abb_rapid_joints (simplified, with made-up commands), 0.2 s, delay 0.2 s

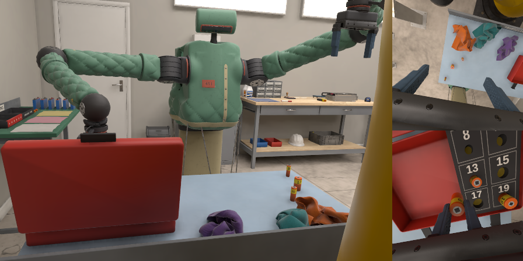R joints 105 75 -119 106 90 -75 31, 688 -546 151, 0 1 -100, -1 -100 -1, 26. L joints 122 42 -103 91 113 -98 48, 805 234 552, 0 0 -100, 0 -100 0, 110. Torso joints 755. Base. Camera 1623 -450 504, -95 23 -22, 22 97 4
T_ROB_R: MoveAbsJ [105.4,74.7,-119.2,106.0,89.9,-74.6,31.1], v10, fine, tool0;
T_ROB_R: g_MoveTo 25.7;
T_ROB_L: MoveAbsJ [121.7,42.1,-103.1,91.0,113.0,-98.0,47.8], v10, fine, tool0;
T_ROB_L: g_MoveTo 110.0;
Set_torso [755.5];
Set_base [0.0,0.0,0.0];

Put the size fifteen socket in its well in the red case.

T_ROB_R: MoveAbsJ [105.0,76.6,-119.2,97.4,91.4,-74.6,20.7], v300, fine, tool0;
T_ROB_R: g_MoveTo 0.0;
T_ROB_L: MoveAbsJ [121.7,42.1,-103.1,90.9,113.1,-98.1,47.7], v10, fine, tool0;
